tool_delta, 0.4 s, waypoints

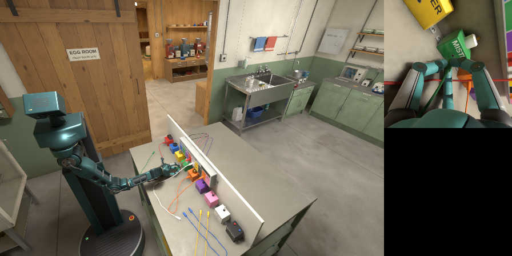R -79 1054 986, 83 32 46, 55 -47 -68, 7, tips 0 -10 151, 12 7 151, -10 6 152. Base. Camera 1943, 2 56 83, 100 -3 0

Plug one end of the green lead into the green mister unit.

R505501514499500500509t500521487i473485480m528484478 B500500500
